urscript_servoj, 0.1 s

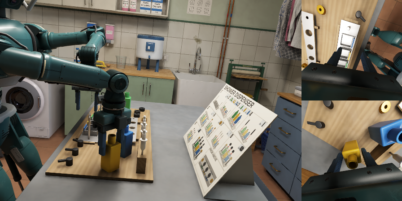R joints 95 51 -106 85 -85 78 -105, 517 -310 84, 0 1 -100, 66 75 0, 58. L joints 102 4 -103 94 -79 77 0, 385 -64 127, 0 0 -100, -100 -3 0, 58. Torso joints 422. Base. Camera 590 -981 426, 5 96 -26, 99 -2 10
servoj([1.6639, 0.8845, -1.8512, 1.4870, -1.4883, 1.3673, -1.8317]) # right
rq_move(121) # right
servoj([1.7858, 0.0618, -1.8009, 1.6463, -1.3712, 1.3435, -0.0034]) # left
rq_move(119) # left
set_torso([0.422])
set_base([0.000, 0.000, 0.0000])

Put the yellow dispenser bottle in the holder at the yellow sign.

servoj([1.6649, 0.8832, -1.8508, 1.4874, -1.4888, 1.3678, -1.8303]) # right
servoj([1.8349, 0.1709, -1.7882, 1.6859, -1.3263, 1.3842, 0.0963]) # left
